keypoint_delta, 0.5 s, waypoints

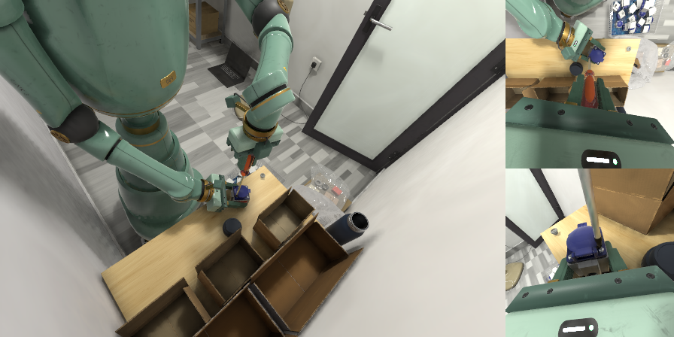R 99 693 346, 90 41 15, 16 1 -99, 51. L 78 463 327, -1 100 0, 88 1 48, 23. Base. Camera 1461, 16 82 55, 98 -20 0

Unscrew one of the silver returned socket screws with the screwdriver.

R500500500501500491498500510 L501510500482499484517500517
